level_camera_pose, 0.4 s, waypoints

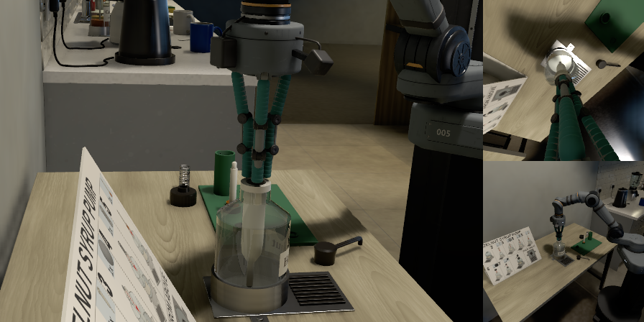R 36 276 862, 1 100 0, -2 0 100, 13. Base. Camera 467, 2 29 96, 100 -5 0
R509569465501600500498500600013 B500500500

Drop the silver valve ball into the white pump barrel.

R509569465500600500498500600028
